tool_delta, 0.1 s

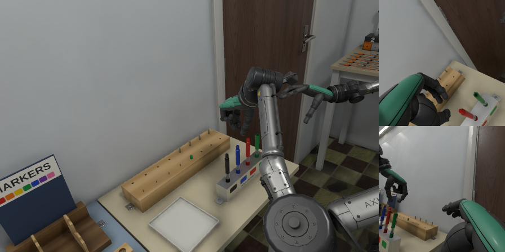R 328 469 855, -78 53 -34, -62 -70 36, 96, tips 15 -12 123, 21 106 124, 4 106 125, -13 107 122, -28 104 102. L 107 429 686, -3 100 4, 43 5 -90, 17, tips 15 -31 124, 24 -63 125, 7 -63 126, -10 -40 66, -21 -39 59. Base. Camera 610, -5 51 86, 100 10 0

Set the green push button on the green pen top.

R500500500t500500500i500500500r500500500 L468472522501500490501t500500500i500500500m500500500l499500499 B500500500
